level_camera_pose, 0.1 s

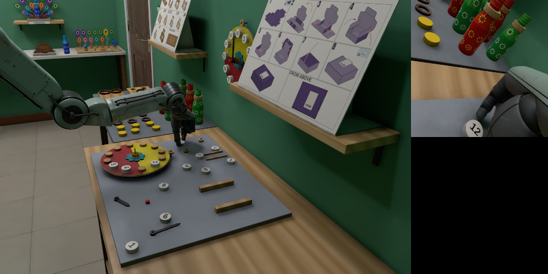R -90 571 1222, 0 100 0, 29 0 96, 21, tips 20 29 149, 20 85 150, 8 53 90, -14 49 80. Base. Camera 610, 1 42 91, 100 -2 0
R477643555500600500529500596021t500500500i500500500m500500500r500500500 B500500500

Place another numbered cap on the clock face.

R477644555500600500530500595015t500505500i500495500
